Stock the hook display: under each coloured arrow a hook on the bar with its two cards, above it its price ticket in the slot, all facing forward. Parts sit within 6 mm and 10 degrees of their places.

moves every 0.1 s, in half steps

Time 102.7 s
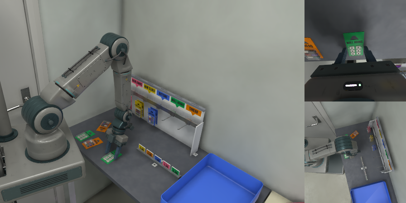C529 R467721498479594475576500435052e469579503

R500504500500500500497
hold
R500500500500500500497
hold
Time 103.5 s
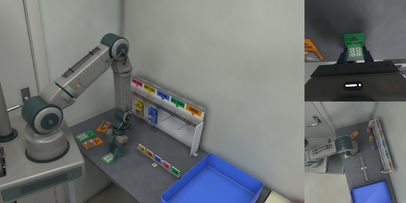C529 R467721498479594475576500435044e469579503

R502464501501500498500
R515452510508500491500
R532446520517500485500
R558448535530502472500
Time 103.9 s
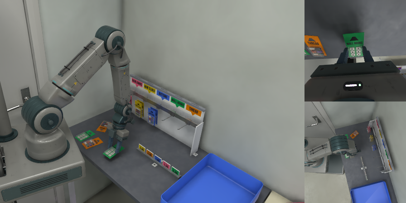C529 R470711500485597481576499435044e464569497

R583452548542502460500
R597452552552502452500
R603452551557502448500
R605454543559502445500
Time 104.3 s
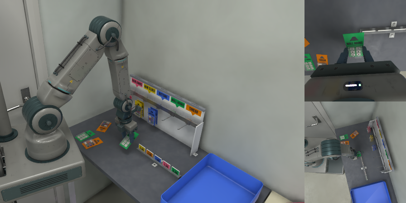C529 R490700511518597517575498433044e463559485

R605456536561502444500e544514457
R603460525563502443500e567542465
R598464517561500444500e586568469
R592472516558500449500
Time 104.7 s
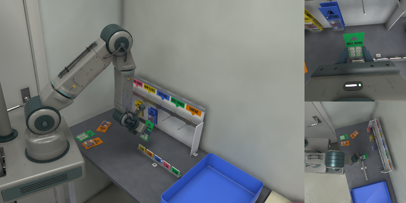C529 R513691517553565555573498432044e476566477

R581482518550500456500
R560492521534500469500
R537498524521500482500
R518500516
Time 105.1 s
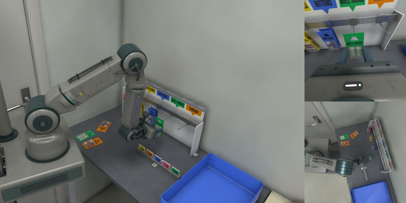C529 R526688521564534569573499432044e488581475

hold
hold
hold
R507502507501500498500
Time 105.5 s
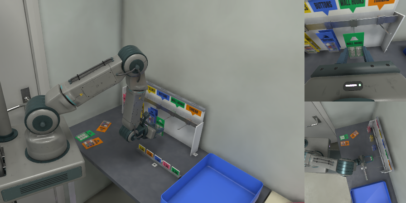C529 R527689522565532569573500432044e488582475

R515504517504502498500
R519508522504502498500
R522512521505500496500
R525508523505500496500
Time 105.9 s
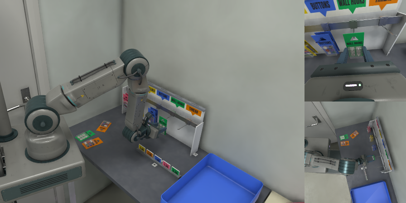C529 R531690527566528570573500431044e490586477

R528504527503500495500
R526502531503500495500
R525502528505500496500
R520504520
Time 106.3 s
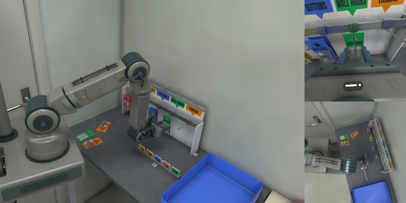C529 R537691533567524570573500431044e491590479

R513506513
R506504506
hold
hold
hold
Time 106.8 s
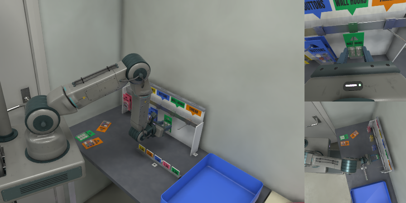C529 R538692534567524570573500431044e492591480

R500500500500500500511
hold
hold
hold
R497500498
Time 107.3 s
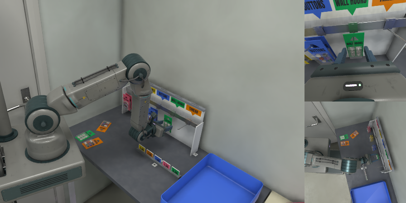C529 R538692535567524570573500431055e492591480

R487498487
R473498476499500502500
R452498474493496507500
R432502480485494516500
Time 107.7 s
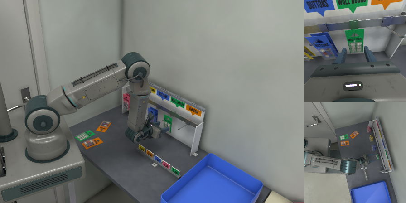C529 R532692530565527571573500432055e491589479

R408508496472490529500
R389514510462488542500
R380514514458490547500
R375514513458492547500
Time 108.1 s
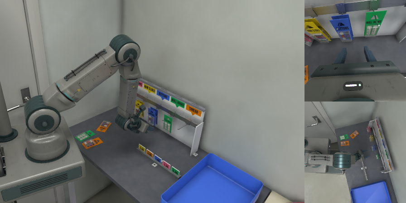C529 R510694531548560563577504437055e479572482

R374514512460494544500
R374514512460496541500
R374514512461500539500
R373512514460500536500
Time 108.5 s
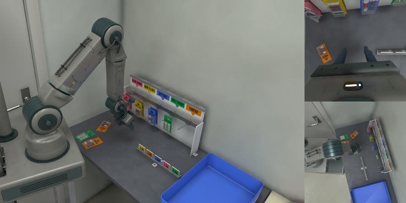C529 R482697533524587542577509437055e462561489

R373512514461500532500
R374510512462500530500
R377510512462500526500
R376510509463500524500
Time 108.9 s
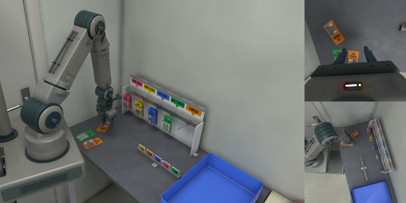C529 R454700536503599515575508434055e442558502

R375510511462500523500
R383514509463498521500
R403530507466498521500e473546554
R431544504470498521500e502560553
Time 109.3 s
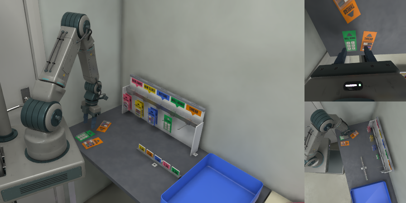C529 R429704537487598487575501433055e429564514

R463546502477498518500e516560546
R483540501486498515500e522552533
R496524500493500507500e518530516
Re508510505
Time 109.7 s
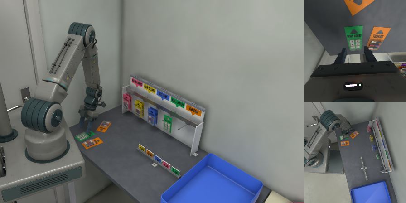C529 R424712538478594475575500434055e432575522

hold
hold
R502510501
R502520501
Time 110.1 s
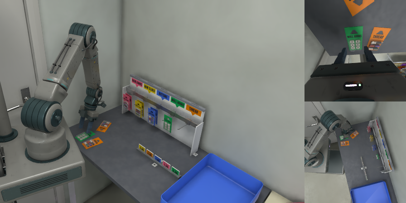C529 R424713538478594475575500434055e432576522

R500528500502502501500
R500530500
R503528499
R500522500500500500497
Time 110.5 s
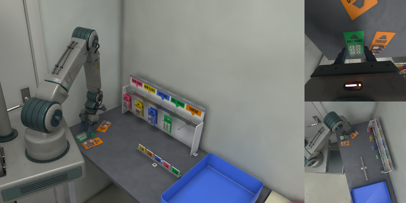C529 R424719538477594475575501433055e434581525

R500512500501502498496
hold
R501500498500500500497
hold
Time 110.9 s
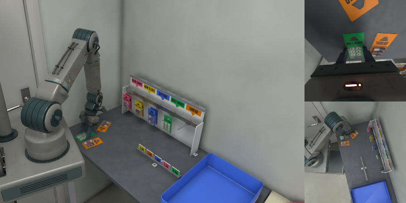C529 R424721538477594476574501433048e434582525

R500500500500500500497
hold
R500500500500500500497
hold
hold
